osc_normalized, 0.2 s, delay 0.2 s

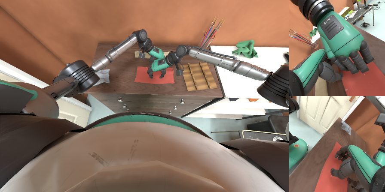R 422 -33 202, 1 -2 -100, -4 100 -2, 40, tips 15 19 124, 21 74 125, 4 74 125, -13 75 121, -27 76 109. L 509 -29 200, 0 0 -100, -4 100 0, 40, tips 15 -20 124, 21 -74 125, 4 -74 125, -12 -74 122, -27 -77 109. Base. Head 6 66. Camera 72 6 719, 38 4 -92, 10 -99 0

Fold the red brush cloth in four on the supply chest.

[-0.009, 0.005, -0.048, 0.000, 0.000, 0.000, 0.16, 0.000, 0.000, 0.000, 0.000, 0.000, 0.000, 0.000, 0.000, 0.000, 0.000, 0.000, 0.000, 0.000, 0.000, 0.000, 0.007, 0.001, -0.043, 0.000, 0.000, -0.008, 0.18, 0.000, 0.000, 0.000, 0.000, 0.000, 0.000, 0.000, 0.000, 0.000, 0.000, 0.000, 0.000, 0.000, 0.000, 0.000, 0.000, 0.000, 0.000, 0.000, 0.000]
